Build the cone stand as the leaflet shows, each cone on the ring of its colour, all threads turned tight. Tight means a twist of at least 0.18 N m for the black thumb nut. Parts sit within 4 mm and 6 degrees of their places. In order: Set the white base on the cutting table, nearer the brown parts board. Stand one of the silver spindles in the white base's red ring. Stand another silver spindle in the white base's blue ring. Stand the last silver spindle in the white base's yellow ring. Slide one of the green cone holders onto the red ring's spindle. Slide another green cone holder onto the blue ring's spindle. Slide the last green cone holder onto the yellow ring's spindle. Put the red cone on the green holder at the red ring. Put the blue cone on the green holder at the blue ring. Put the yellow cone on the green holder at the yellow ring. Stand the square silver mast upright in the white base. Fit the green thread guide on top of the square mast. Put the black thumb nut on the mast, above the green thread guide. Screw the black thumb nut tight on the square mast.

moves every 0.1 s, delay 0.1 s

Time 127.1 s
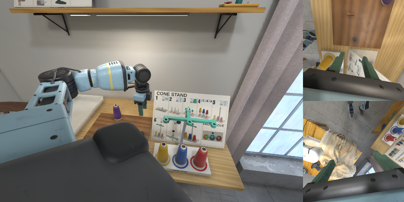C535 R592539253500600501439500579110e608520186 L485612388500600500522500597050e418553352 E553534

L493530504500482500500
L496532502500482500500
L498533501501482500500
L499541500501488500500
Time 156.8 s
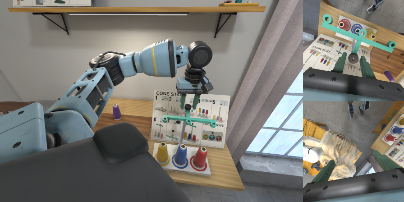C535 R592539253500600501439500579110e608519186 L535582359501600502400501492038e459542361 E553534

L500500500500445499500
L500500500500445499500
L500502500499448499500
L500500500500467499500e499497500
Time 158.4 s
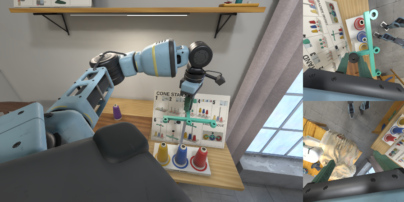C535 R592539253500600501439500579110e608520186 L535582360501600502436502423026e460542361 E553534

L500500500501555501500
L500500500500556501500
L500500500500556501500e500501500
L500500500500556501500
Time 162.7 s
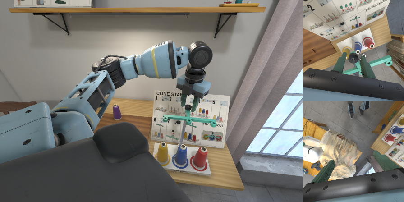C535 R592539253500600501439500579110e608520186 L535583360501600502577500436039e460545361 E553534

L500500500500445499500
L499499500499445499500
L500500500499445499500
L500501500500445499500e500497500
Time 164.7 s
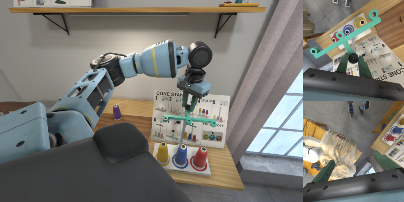C535 R592539253500600501439500579110e608520186 L535583360501600502437499578027e460543361 E553534

L500500500500504500500
L500500500500521500500
L500500501500540501500
L500500501500550501500
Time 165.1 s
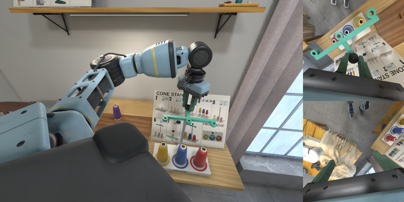C535 R592539253500600501439500579110e608520186 L535583360501600502447499585027e460543361 E553534

L500500501500551501500e500499500
L500500501501552501500
L500500501501551501500
L500500501501552501500
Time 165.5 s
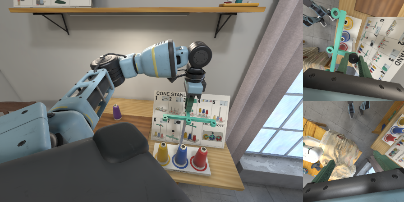C535 R592539253500600501439500579110e608520186 L535583360501600501519499598027e460544361 E553534

L501500501501551501500e500499500
L501500501501551501500
L500500501501551500500
L500500501501552500500
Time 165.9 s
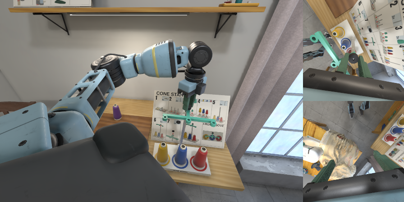C535 R592539253500600500439500579110e608520186 L535583360500600501581499558027e460544361 E553534

L500500502501552500500e499500500
L501500501501552500500
L500500501501548500500
L500500500501531500500
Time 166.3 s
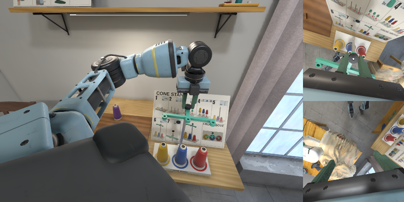C535 R592539253500600501439500579110e608519186 L535583361501600501599499486026e460545361 E553534

hold
hold
L500501500500500500500
hold
L500501500500504500500
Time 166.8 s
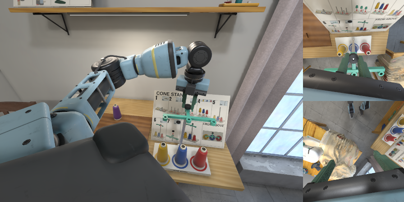C535 R592539253500600501439500579110e608520186 L535583361501600502592500460025e460545361 E553534

L500501500500522501500
L500501500500539501500e500498500
L500501500500531501500
hold
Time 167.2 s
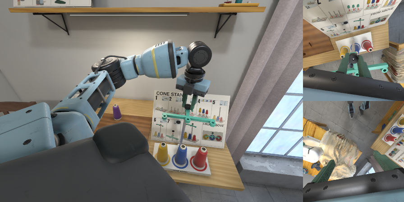C535 R592539253500600501439500579110e608520186 L536583361501600502576500435025e460545361 E553534

hold
hold
L501501505500497500500
L502501509500492500500
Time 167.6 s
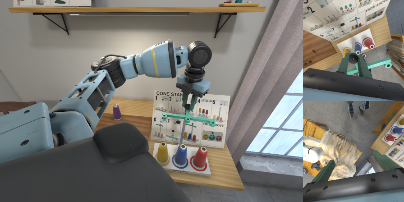C535 R592539253500600501439500579110e608520186 L536583361501600501569500428025e460545361 E553534

L501501504501493500500
L500501496
L499501494
hold
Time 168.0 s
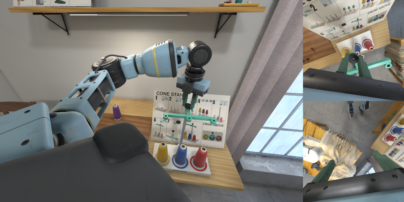C535 R592539253500600501439500579110e608519186 L536583361501600501574500433025e461545361 E553534

hold
hold
L500501500499500501519
hold
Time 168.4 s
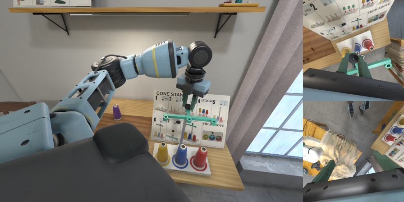C535 R592539253500600501439500579110e608520186 L536583361501600502574500433025e460545361 E553534

hold
hold
hold
hold
L499500497
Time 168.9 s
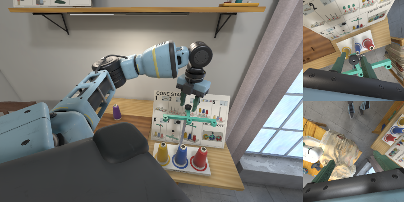C535 R592539253500600501439500579110e608519186 L536583361501600502574501433044e461545361 E553534

L498500495
hold
L499500499
hold
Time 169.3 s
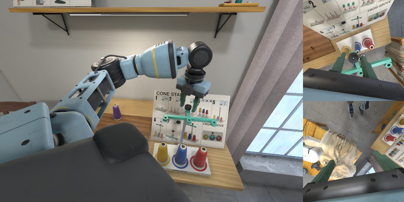C535 R592539253500600501439500579110e608519186 L535583359501600502574501433044e460545361 E553534

L500500500
L500500500500500500460
L500500500500500500460
L500500500500500500463
hold
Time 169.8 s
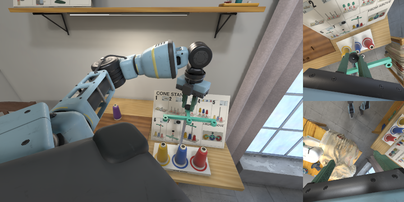C535 R592539253500600501439500579110e608519186 L535583359501600502574501433025e460545361 E553534

L500500501
L501500507500499500500
L502500511
L501500505501499500500
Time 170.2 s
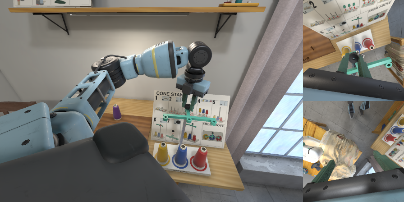C535 R592539253500600501439500579110e608519186 L535583361501600500575500434025e460545361 E553534

L500500496
L499500494
hold
hold
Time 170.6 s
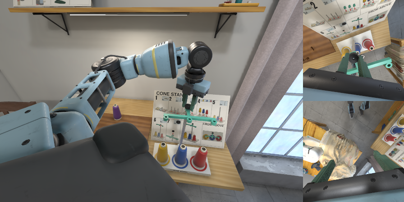C535 R592539253500600501439500579110e608519186 L535583360501600502575501434025e460545361 E553534

hold
L500500500499500500519
hold
hold
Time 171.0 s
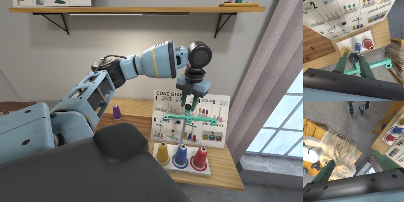C535 R592539253500600501439500579110e608519186 L535583360501600502575500434042e460545361 E553534

hold
hold
hold
L500500497
L499500494
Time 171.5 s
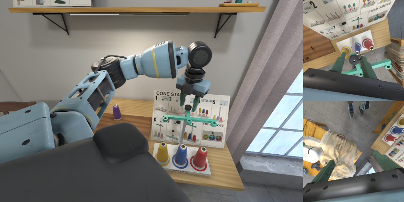C535 R592539253500600501439500579110e608519186 L535583360501600502575500434044e460545361 E553534

hold
hold
hold
L500501500500500500460
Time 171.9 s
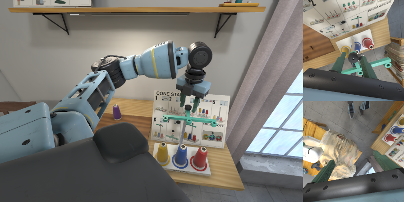C535 R592539253500600501439500579110e608519186 L535583359501600502575500434044e460545361 E553534

L500500500500500500460
L500500500500500500464
hold
L501500503
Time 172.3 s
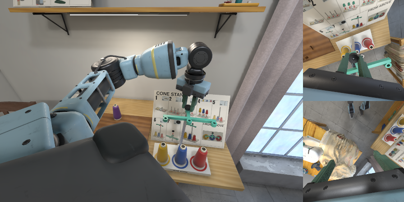C535 R592539253500600501439500579110e608519186 L535583359501600501575500434025e460545361 E553534

L502500510500499500500
hold
L500500500
L499500494
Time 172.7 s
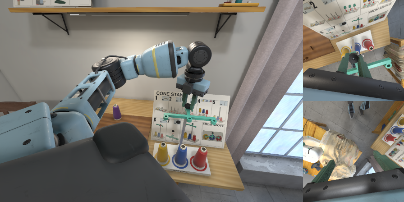C535 R592539253500600501439500579110e608519186 L536583361501600500576500435025e460545361 E553534

hold
hold
hold
L500500500499500500519
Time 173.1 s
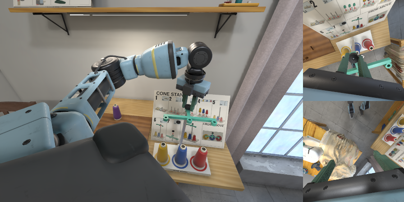C535 R592539253500600501439500579110e608519186 L535583360501600502576501435025e460545361 E553534

hold
hold
hold
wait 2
L500484499
